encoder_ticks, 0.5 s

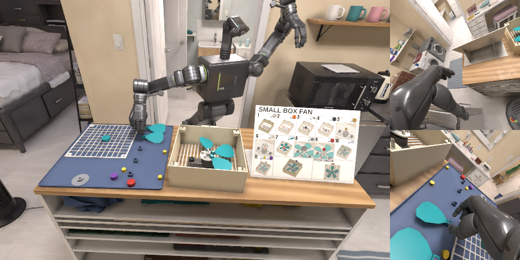R joints 129 133 -100 125 70 -81 15, 231 -557 59, 0 0 -100, 91 -40 0, 11, tips 15 28 124, 15 66 126, 7 43 75, -10 40 66, -21 39 60. L joints 17 136 47 105 133 -92 43, 262 239 442, 0 0 -100, -100 0 0, 96, tips 15 12 123, 21 -106 124, 4 -106 125, -13 -107 122, -28 -104 102. Torso joints 273. Base. Camera 1128 -680 640, -76 35 -55, 40 92 3
3512,3559,908,3473,2845,1131,2214,11,15,28,124,15,66,126,7,43,75,-10,40,66,-21,39,60,2241,3591,2581,3239,3563,1006,2534,96,15,12,123,21,-106,124,4,-106,125,-13,-107,122,-28,-104,102,273,0,0,2048

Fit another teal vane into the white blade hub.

3506,3572,876,3475,2821,1161,2218,12,15,28,124,15,66,126,6,43,75,-10,40,66,-21,39,59,2242,3591,2581,3240,3563,1006,2535,96,15,12,123,21,-106,124,4,-106,125,-13,-107,122,-28,-104,102,273,0,0,2048
